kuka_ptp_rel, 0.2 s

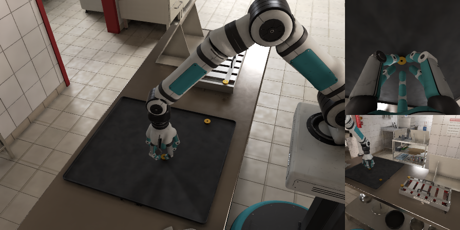R joints -13 38 100 0 41 51, 592 128 49, 0 0 -100, 80 -60 0, 34, tips 0 -25 146, 24 -8 146, 15 20 146, -15 20 146, -24 -8 146. Torso joints 742. Base. Camera 273 784 933, 28 -67 -69, -94 -35 -4

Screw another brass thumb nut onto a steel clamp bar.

PTP_REL {A1 0.04, A2 0.20, A3 0.04, A4 0.00, A5 -0.24, A6 -0.04}
GRIP(34.3)
